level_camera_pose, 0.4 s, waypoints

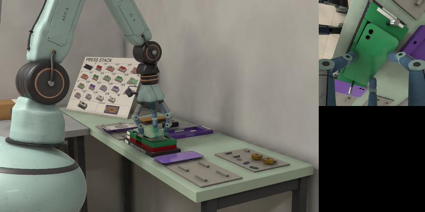R -24 305 1324, 6 100 3, 88 -7 46, 75, tips 0 -44 147, 39 25 147, -39 26 147. Base. Camera 374, 0 17 98, 100 2 0
R494576581506600503588493546075t500500500i500500500m500500500 B500500500

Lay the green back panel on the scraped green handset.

R494577581507600504588492546061t500511498i500495500m501495500
